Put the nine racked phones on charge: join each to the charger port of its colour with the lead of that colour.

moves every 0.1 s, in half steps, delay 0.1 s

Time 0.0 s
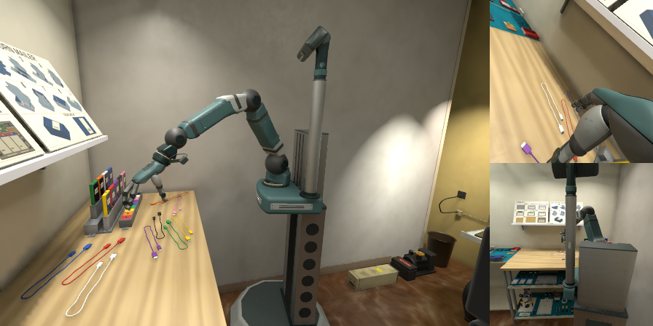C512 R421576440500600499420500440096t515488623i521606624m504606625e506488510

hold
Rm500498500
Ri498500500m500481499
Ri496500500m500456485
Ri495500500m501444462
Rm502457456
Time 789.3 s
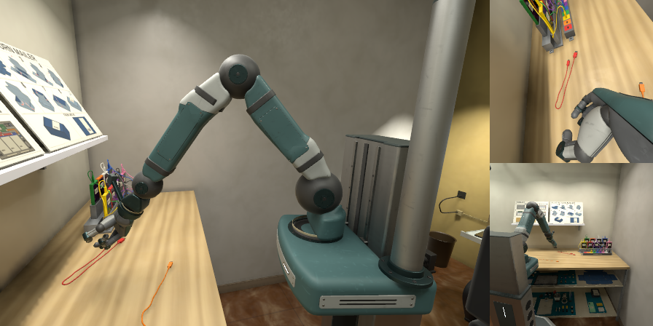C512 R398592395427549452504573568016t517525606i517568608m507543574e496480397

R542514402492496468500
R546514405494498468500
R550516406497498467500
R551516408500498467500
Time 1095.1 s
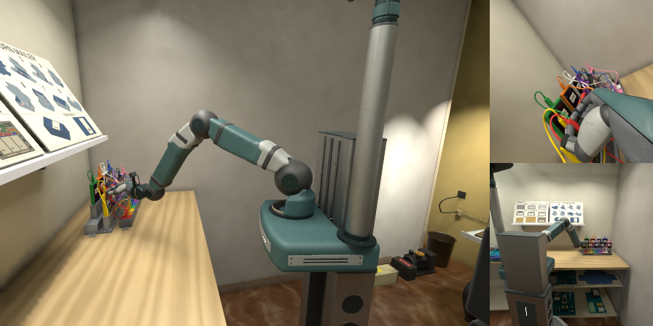C512 R357586491405519474474501597000t517535606i518558607m506543572e467511455

hold
hold
hold
hold
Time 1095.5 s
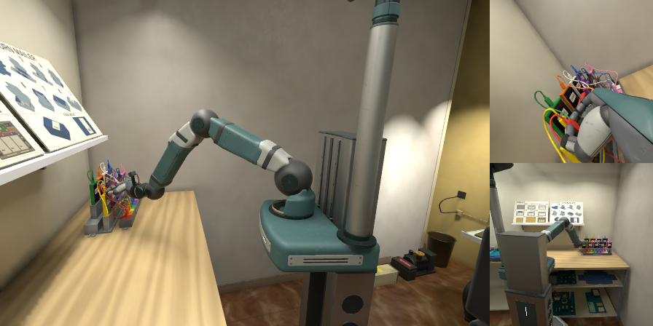C512 R357586491406521474474502597000t517535606i518558607m506543572e467511455

R495502497501500496500
R496502499502498493500
R497502499503498489500
R497502499503498484500
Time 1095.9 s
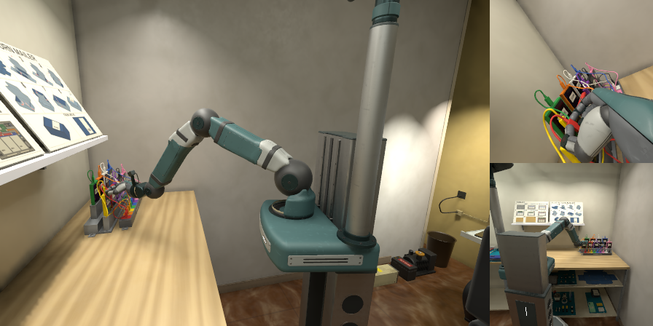C512 R357586491406523474474502597000t517535606i518558607m506543572e468510455

R498502501505498484500m500500499
R498502501505496482500
R497502499505496482500
R497500499503496484500
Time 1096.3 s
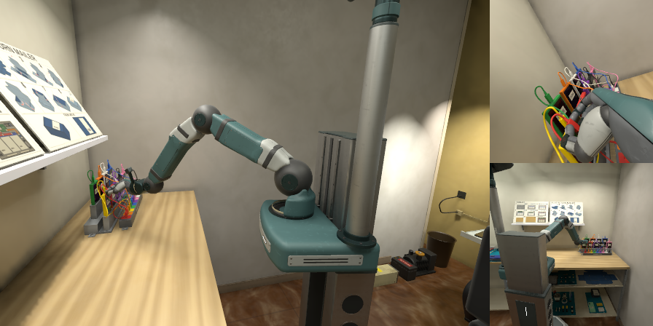C512 R357586491410535474472502596000t517535606i518558608m506543571e469507454

R497500499502498487500
R497502499503498489500
hold
hold
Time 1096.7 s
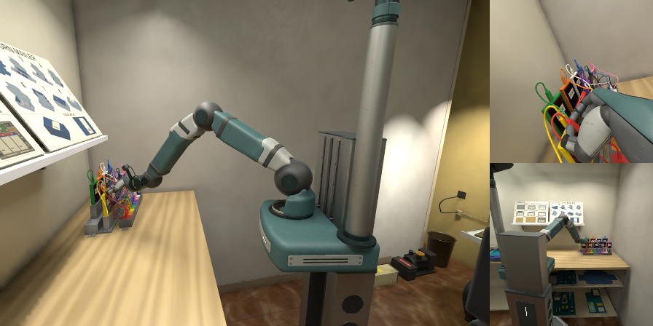C512 R357586491415544473471502596000t517535606i518558608m506543571e470504454

hold
hold
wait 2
R498502501t501503499
Rt501507497i501493497
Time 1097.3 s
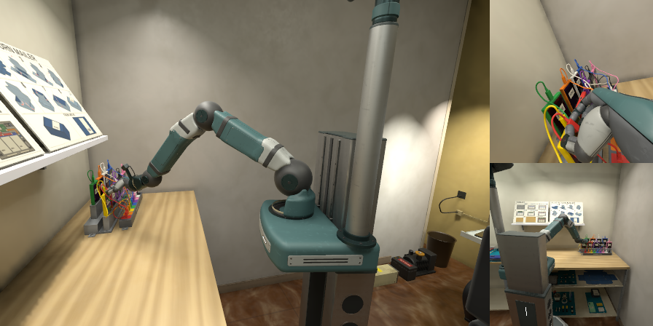C512 R357586491415545473471502596000t517535606i518558608m506543571e470504454

R501502502t502511495i502489495m500501498
Rt502514493i502487493m500500497
Rm500500497
Rt502513494m500500497
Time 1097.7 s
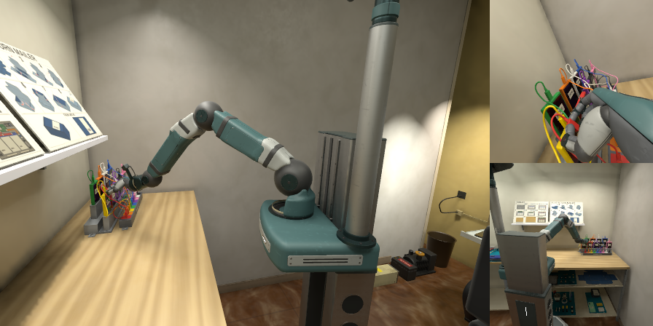C512 R357586492415545473471502596000t517537606i521557608m506543569e471504454

Rm500500497
Rm500500497
hold
Rm500501498
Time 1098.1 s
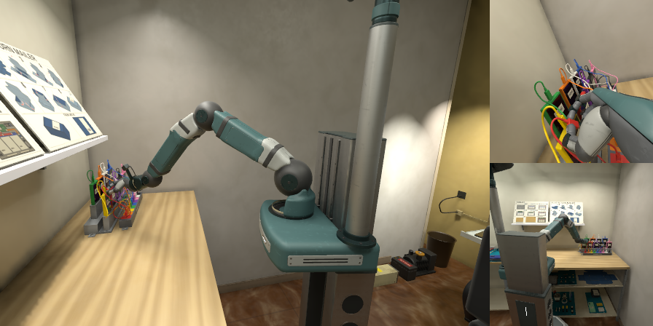C512 R357586492415545473471502596000t515538606i523557608m506543565e471504454

hold
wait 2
R508496504498502507500
R516490510497506516500
R512486524496508520500
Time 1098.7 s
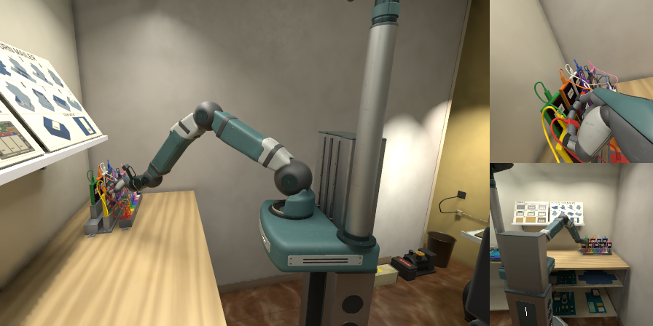C512 R358586492414543473471502596000t515538606i523557608m506544564e471504454

R503484535495508523500
R492484540493510525500
R488486542493508525500
R485488540492508528500
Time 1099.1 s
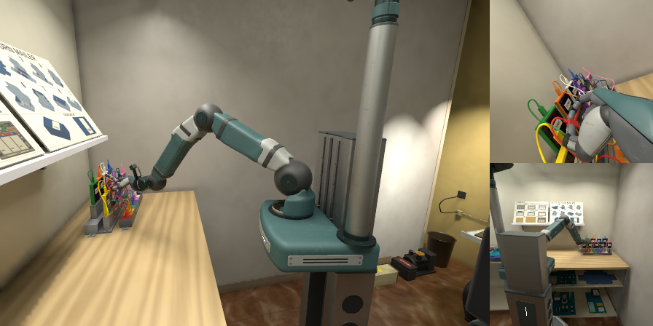C512 R358582499406525478478502597000t515538606i523557608m506544564e470508458

R485490538487508531500
R483494533480506536500
R479498526475504541500
R478500522473500542500
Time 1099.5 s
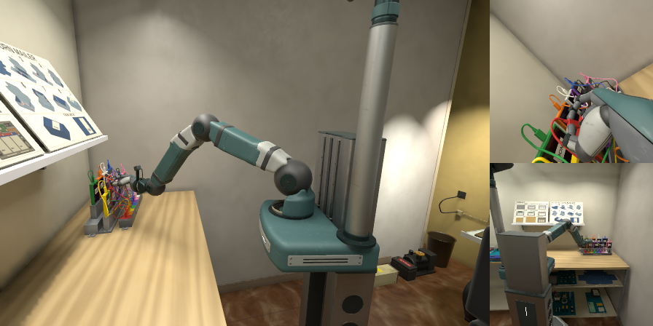C512 R354579507402499481481509598000t515538606i523557608m506544564e466519461

R479502521476500537500
R485504517485498526500
R490506514492500515500
R494504508
